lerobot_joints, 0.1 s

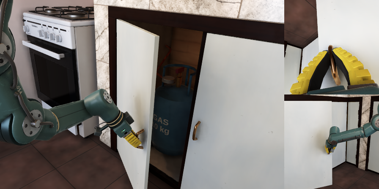R joints -27 -26 30 69 -35 -56 71, 365 9 392, 51 -27 -82, 47 88 0, 4. Torso joints 6. Base. Camera -129 -430 901, 69 59 -42, 67 -74 5
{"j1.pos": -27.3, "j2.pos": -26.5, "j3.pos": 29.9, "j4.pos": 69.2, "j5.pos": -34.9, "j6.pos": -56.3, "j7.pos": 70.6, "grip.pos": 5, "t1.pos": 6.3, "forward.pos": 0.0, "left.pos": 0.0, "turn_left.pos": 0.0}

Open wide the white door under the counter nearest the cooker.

{"j1.pos": -40.6, "j2.pos": -29.1, "j3.pos": 29.6, "j4.pos": 71.5, "j5.pos": -37.0, "j6.pos": -67.7, "j7.pos": 89.5, "grip.pos": 0, "t1.pos": 6.4, "forward.pos": -0.2, "left.pos": 0.0, "turn_left.pos": 0.0}
